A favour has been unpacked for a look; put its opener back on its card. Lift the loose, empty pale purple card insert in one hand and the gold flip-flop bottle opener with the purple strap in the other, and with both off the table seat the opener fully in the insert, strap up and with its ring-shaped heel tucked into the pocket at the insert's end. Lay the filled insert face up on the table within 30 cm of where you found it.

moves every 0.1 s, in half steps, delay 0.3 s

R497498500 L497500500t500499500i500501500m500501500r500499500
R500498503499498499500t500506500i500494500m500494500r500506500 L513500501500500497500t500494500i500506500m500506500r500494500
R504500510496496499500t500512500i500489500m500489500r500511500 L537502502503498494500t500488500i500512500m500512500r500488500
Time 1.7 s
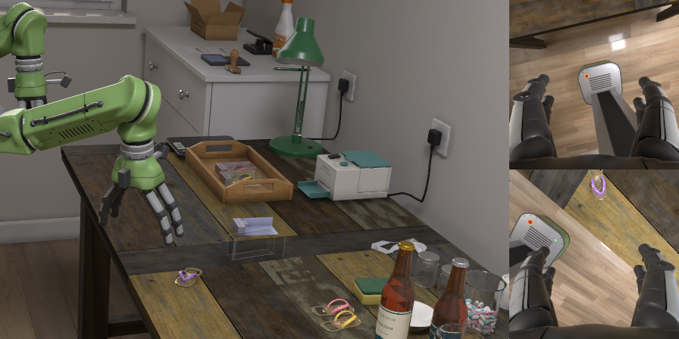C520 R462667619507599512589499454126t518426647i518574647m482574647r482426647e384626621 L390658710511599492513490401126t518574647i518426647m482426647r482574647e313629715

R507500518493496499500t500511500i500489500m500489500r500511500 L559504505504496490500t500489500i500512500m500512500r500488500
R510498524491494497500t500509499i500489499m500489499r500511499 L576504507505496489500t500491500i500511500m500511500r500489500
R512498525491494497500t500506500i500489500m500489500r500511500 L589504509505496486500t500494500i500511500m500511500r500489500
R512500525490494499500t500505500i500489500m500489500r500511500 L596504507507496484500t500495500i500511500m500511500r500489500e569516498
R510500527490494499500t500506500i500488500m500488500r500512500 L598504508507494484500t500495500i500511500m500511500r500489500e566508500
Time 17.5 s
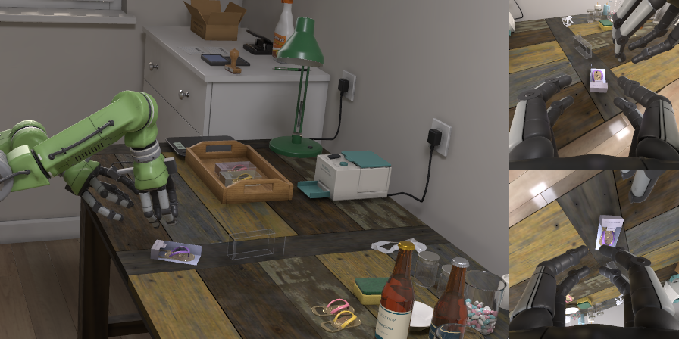C520 R470681665528595516502483598015t518484646i518516647m482515646r482485646e385652630 L446684686588545488487499401066t518541646i518459646m482459646r482541646e321679717

hold
hold
hold
hold
hold
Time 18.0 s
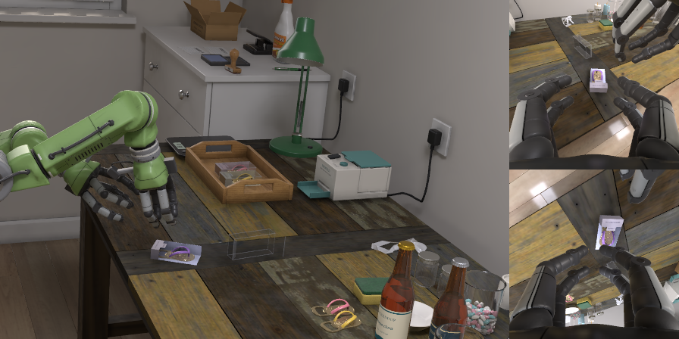C520 R469681665528595516502483598015t518484646i518516647m482515646r482485646e385652630 L446685686588545488487499401066t518541646i518459646m482459646r482541646e321679717

hold
hold
hold
hold
hold
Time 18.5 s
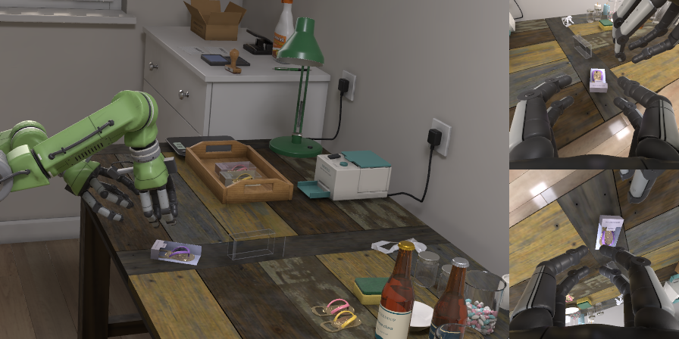C520 R469681665528595516502483598015t518484646i518516647m482515646r482485646e385652630 L446685686588545488487499401066t518541646i518459646m482459646r482541646e321679717

done
